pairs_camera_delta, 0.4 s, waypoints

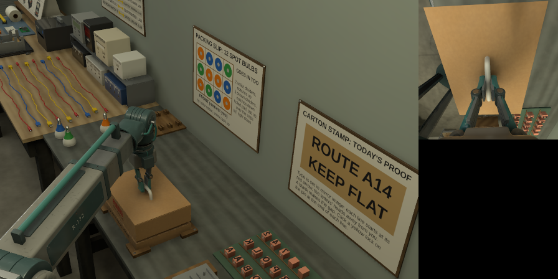R -197 140 1533, -1 85 52, 85 -26 45, 8. Base. Camera 1868, 2 -85 -52

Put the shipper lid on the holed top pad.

position x=+0 y=+9 z=+5 rotation rx=+0.1 ry=+0.0 rz=+0.0 grip=-8 | base forward=+0 left=+0 turn_left=+0.0
